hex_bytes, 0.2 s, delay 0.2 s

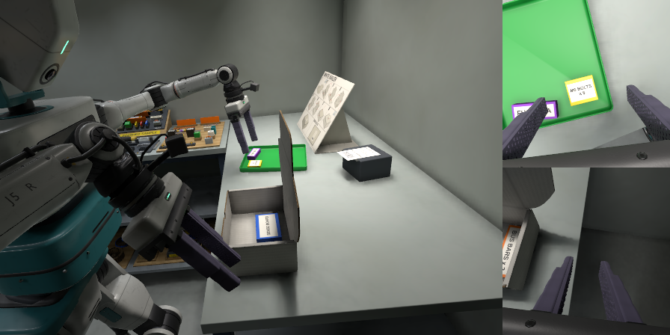R -65 326 341, 57 82 1, 2 0 -100, 39. L -40 367 1012, 20 98 -5, -25 0 -97, 116. Base. Camera 467, -4 42 91, 100 10 0

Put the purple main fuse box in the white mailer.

800800800800800800B2E76F63E8267FB80F84B0E5800800800
